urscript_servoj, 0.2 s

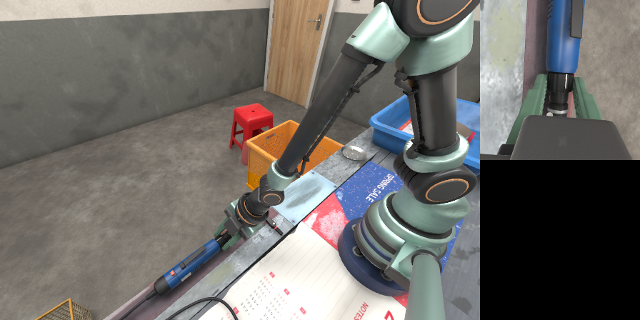R joints -46 26 137 -10 -48, 272 282 766, 32 33 -89, 94 2 34, 29. Camera 46 407 1256, 59 -48 -65, -63 -78 0
servoj([-0.8047, 0.4595, 2.3891, -0.1788, -0.8418])
rq_move(164)

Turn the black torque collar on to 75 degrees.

servoj([-0.8057, 0.4637, 2.3640, -0.1270, -0.8327])
rq_move(180)
